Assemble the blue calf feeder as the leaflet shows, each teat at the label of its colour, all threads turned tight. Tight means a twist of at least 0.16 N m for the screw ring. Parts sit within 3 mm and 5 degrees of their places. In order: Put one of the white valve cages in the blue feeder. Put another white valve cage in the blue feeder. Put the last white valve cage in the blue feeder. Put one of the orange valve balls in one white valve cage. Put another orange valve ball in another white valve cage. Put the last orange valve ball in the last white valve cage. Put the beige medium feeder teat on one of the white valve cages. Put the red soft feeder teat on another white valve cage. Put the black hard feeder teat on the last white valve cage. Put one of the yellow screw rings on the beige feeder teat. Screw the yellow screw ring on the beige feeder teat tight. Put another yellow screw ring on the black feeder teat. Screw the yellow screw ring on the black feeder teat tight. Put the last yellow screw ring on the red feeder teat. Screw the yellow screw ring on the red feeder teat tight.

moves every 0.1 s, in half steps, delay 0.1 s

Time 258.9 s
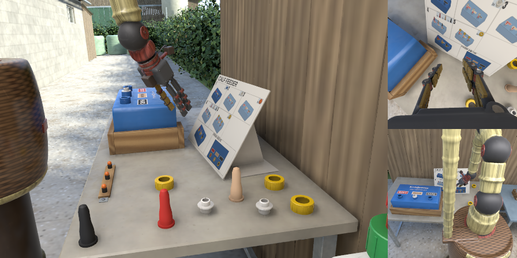C517 R489558500538583542574501432057e430400466

R574518393499526498500e536530444
R574516393501526498500e535532446
R572518394500524500500e535534446
R574518395499522498500e533534445
R574518395499522498500e533538447
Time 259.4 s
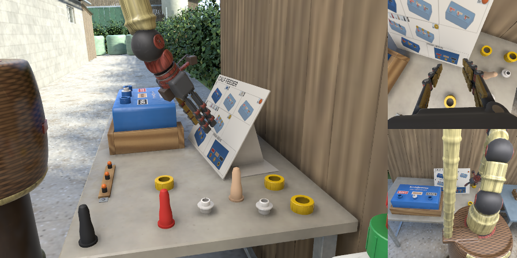C517 R508563472546582534557501418057e439407450

R574520395499522498500e533542447
R573522397499520498500e535546448
R570528398499518498500
R570532398498518499500
R569540402498518499500
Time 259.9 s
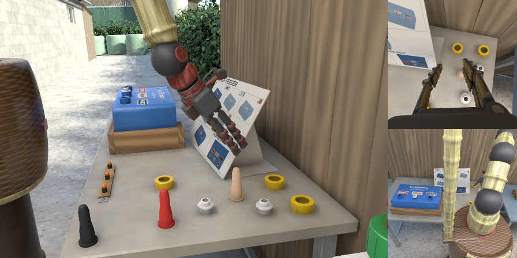C517 R527570444552582525543501410057e446417435

R568546408499516498500
R552554424499512498500
R540556445499510498500
R522550469
R510536488499504498500
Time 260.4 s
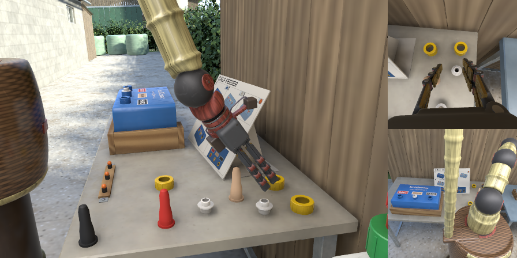C517 R541584423555581520532501405057e454434423

R502516499
hold
hold
hold
hold
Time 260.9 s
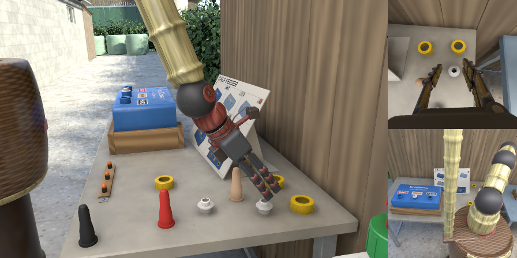C517 R542588422556581519531500405057e455439423

hold
R496498505
R496496507
R496496507
hold
hold
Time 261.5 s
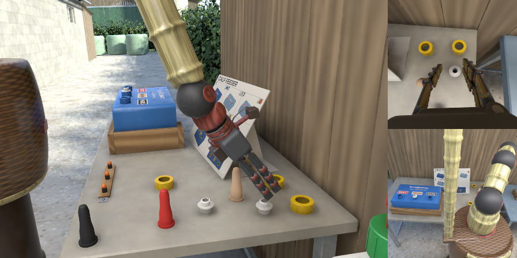C517 R542588423556581518531500405057e455439423

hold
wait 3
R499512498
R500528494
R498542491
R500542492
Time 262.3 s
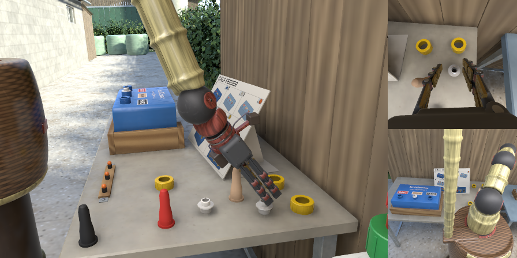C517 R542593422555581519531500405057e455443423

R499534496
R498520499
hold
hold
R498494501
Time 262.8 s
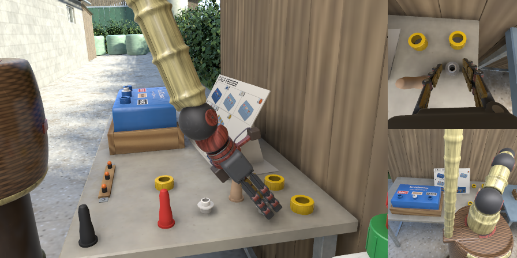C517 R543600421555581519531500405057e456450421

R498496501500500500475
hold
hold
hold
hold
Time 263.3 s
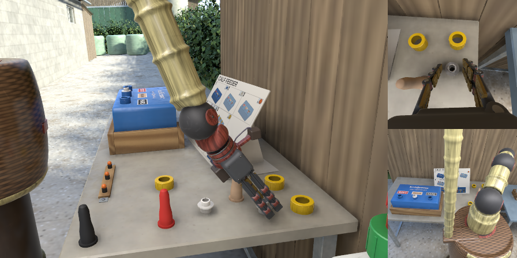C517 R543599421555581519531500405056e457450421

hold
hold
hold
hold
hold
R495474503500500500504
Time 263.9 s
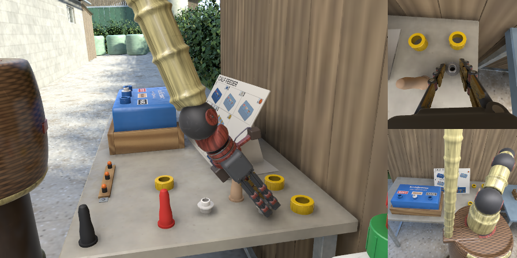C517 R543599421555581519531500405039e456450421

R494448507
R489418515500498500500
R479402529500494500500
R468394551500492500500
R456398570500488500500
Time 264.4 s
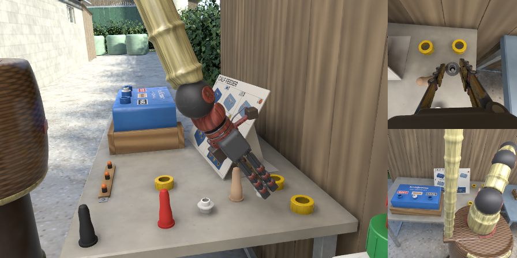C517 R541585424556581519532500405039e454437423

R444412588500486500500
R438424596502484501500
R433440605501482502500
R432452609502480501500
R428464614500478500500
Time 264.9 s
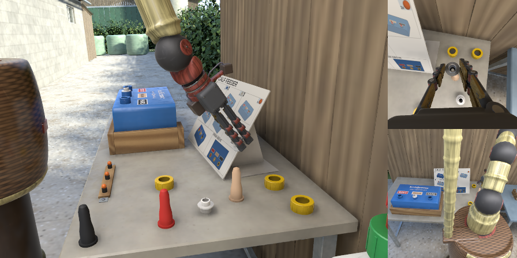C517 R528564445553581525543500410039e444414435

R425470615502476501500
R425474615502476501500
R425478615502476501500
R424480615500474500500
R425480615499474502500
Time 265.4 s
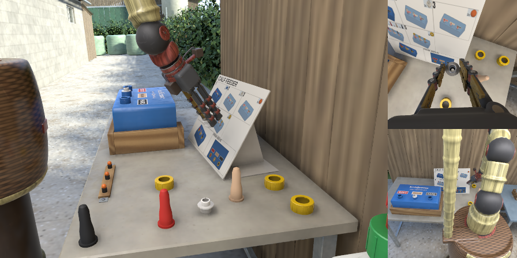C517 R510557475547581535560500420039e436404450

R425480615501474502500
R425482615502472501500
R426480613502472501500
R427480612502472501500
R427480612502472501500
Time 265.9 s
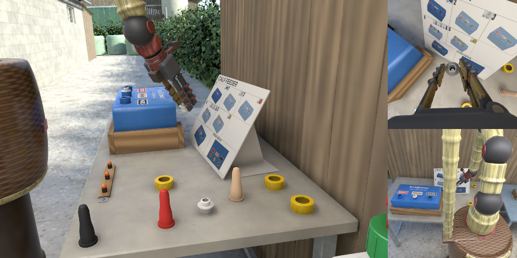C517 R492552505538581544576499435039e428399466

R424480613502472501500
R424480613502472501500
R427480612502470501500
R427480612502470501500
R427480612501472502500
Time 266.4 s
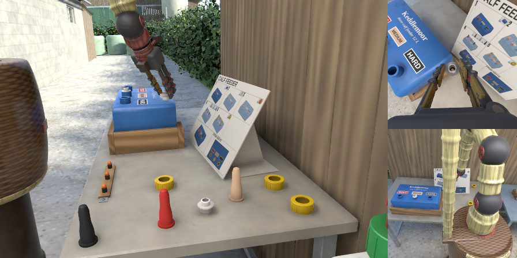C517 R474548535526581552590499456039e419395481

R427480612501474502500
R425480609502474501500
R425480609502474501500
R425480611502474501500
R427480612502474501500
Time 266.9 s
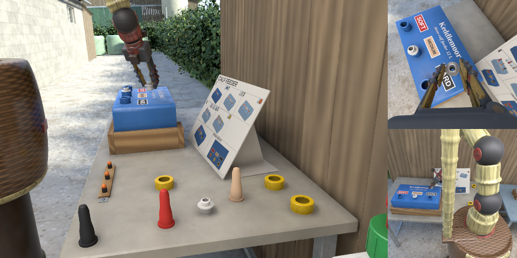C517 R455543564513582556597500477039e410393496

R427482610502476501500
R429482610502476501500
R427486610502476501500
R427492612502478501500
R428498608502480501500
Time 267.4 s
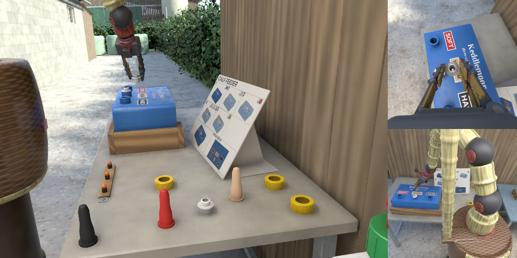C517 R437540594501582558600500499039e403393511

R437508590502484501500
R452514569502488501500
R471516539
R489512515502496501500
R498506499
